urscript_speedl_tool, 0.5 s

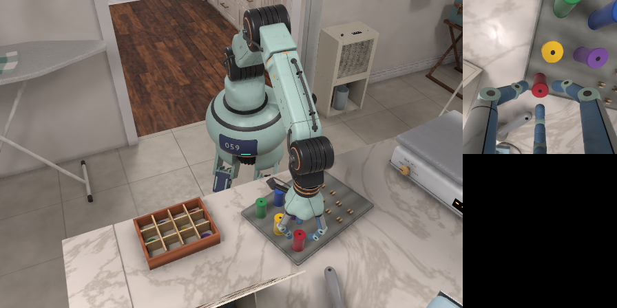R 158 804 634, 0 100 1, 91 0 42, 45, tips 0 -30 147, 26 15 147, -26 16 146. Base. Camera 882, -1 65 76, 100 2 0

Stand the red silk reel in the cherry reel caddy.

speedl(in_tool([0.000, 0.000, 0.033, 0.00, 0.00, 0.00]), a=5)
rq_move(175)
set_thumb([0.000, 0.000, 0.000])
set_index([0.000, 0.000, 0.000])
set_middle([0.000, 0.000, 0.000])
set_base([0.000, 0.000, 0.000])
